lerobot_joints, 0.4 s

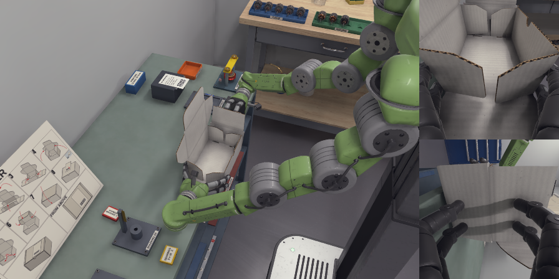R joints 26 20 28 16 127 -138 -67, 515 -151 940, 5 99 -10, 0 10 99, 65, tips 18 -41 146, 18 41 147, -18 42 147, -18 -41 146. L joints 14 27 18 17 107 -119 8, 527 72 881, -5 -96 -29, -100 5 0, 126, tips 18 79 144, 18 -79 144, -18 -76 146, -18 78 145. Torso joints 789. Base. Camera 252 901 1921, 22 -68 -70, -95 -33 2
{"right_j1.pos": 25.8, "right_j2.pos": 20.0, "right_j3.pos": 28.4, "right_j4.pos": 15.9, "right_j5.pos": 126.7, "right_j6.pos": -138.0, "right_j7.pos": -67.1, "right_grip.pos": 52, "right_thumb_x.pos": 18.4, "right_thumb_y.pos": -40.6, "right_thumb_z.pos": 146.4, "right_index_x.pos": 18.4, "right_index_y.pos": 40.6, "right_index_z.pos": 146.6, "right_middle_x.pos": -18.4, "right_middle_y.pos": 42.4, "right_middle_z.pos": 146.7, "right_ring_x.pos": -18.4, "right_ring_y.pos": -40.7, "right_ring_z.pos": 146.1, "left_j1.pos": 14.1, "left_j2.pos": 26.6, "left_j3.pos": 18.4, "left_j4.pos": 16.7, "left_j5.pos": 107.5, "left_j6.pos": -119.1, "left_j7.pos": 8.2, "left_grip.pos": 100, "left_thumb_x.pos": 18.3, "left_thumb_y.pos": 78.7, "left_thumb_z.pos": 144.2, "left_index_x.pos": 18.4, "left_index_y.pos": -78.8, "left_index_z.pos": 144.0, "left_middle_x.pos": -18.4, "left_middle_y.pos": -75.5, "left_middle_z.pos": 145.8, "left_ring_x.pos": -18.4, "left_ring_y.pos": 78.0, "left_ring_z.pos": 144.7, "t1.pos": 788.6, "forward.pos": 0.0, "left.pos": 0.0, "turn_left.pos": 0.0}

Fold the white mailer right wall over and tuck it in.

{"right_j1.pos": 23.7, "right_j2.pos": 18.8, "right_j3.pos": 27.9, "right_j4.pos": 17.6, "right_j5.pos": 125.4, "right_j6.pos": -134.7, "right_j7.pos": -68.9, "right_grip.pos": 55, "right_thumb_x.pos": 18.4, "right_thumb_y.pos": -43.6, "right_thumb_z.pos": 146.4, "right_index_x.pos": 18.4, "right_index_y.pos": 43.7, "right_index_z.pos": 146.6, "right_middle_x.pos": -18.4, "right_middle_y.pos": 44.1, "right_middle_z.pos": 146.7, "right_ring_x.pos": -18.4, "right_ring_y.pos": -43.7, "right_ring_z.pos": 146.1, "left_j1.pos": 14.1, "left_j2.pos": 26.5, "left_j3.pos": 18.5, "left_j4.pos": 16.7, "left_j5.pos": 107.5, "left_j6.pos": -119.1, "left_j7.pos": 8.2, "left_grip.pos": 100, "left_thumb_x.pos": 18.3, "left_thumb_y.pos": 76.5, "left_thumb_z.pos": 145.2, "left_index_x.pos": 18.4, "left_index_y.pos": -75.9, "left_index_z.pos": 145.3, "left_middle_x.pos": -18.4, "left_middle_y.pos": -75.4, "left_middle_z.pos": 145.9, "left_ring_x.pos": -18.4, "left_ring_y.pos": 76.9, "left_ring_z.pos": 144.9, "t1.pos": 788.6, "forward.pos": 0.1, "left.pos": -0.1, "turn_left.pos": 0.0}
